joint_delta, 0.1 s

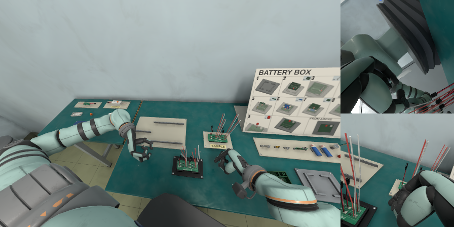R joints 46 48 -56 142 46 -78 110, 354 -7 89, -9 54 -84, 96 28 7, 0, tips 18 37 68, 15 40 104, 5 37 63. L joints -6 72 -4 123 -58 93 -23, 268 211 135, 29 -93 -21, 94 32 -10, 5, tips 14 -27 91, 15 -52 91, 6 -37 62. Torso joints 194. Base. Head 29 39. Camera 164 42 532, 55 37 -75, 47 -88 -9

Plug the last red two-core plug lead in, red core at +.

done
